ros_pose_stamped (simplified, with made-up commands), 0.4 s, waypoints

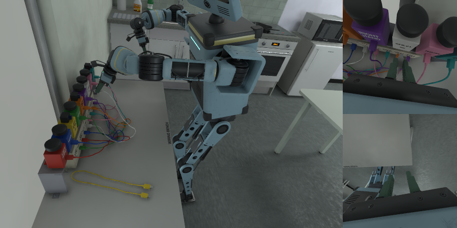R 311 -399 206, -32 28 -90, -6 -96 -28, 34. L 596 -31 164, 51 -2 -86, -5 -100 0, 15. Base. Camera 456 965 798, -22 -76 -62, -98 17 13
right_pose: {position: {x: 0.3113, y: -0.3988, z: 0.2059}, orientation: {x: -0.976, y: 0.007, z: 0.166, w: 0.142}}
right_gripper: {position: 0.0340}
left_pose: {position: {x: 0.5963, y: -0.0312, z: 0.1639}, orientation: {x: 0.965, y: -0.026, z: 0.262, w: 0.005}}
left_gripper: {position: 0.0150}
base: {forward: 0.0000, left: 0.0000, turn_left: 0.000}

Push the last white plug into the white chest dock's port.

right_pose: {position: {x: 0.3114, y: -0.3995, z: 0.2057}, orientation: {x: -0.976, y: 0.007, z: 0.166, w: 0.142}}
left_pose: {position: {x: 0.6065, y: -0.0310, z: 0.1639}, orientation: {x: 0.965, y: -0.026, z: 0.262, w: 0.005}}
left_gripper: {position: 0.0000}
base: {forward: 0.0000, left: 0.0004, turn_left: 0.000}
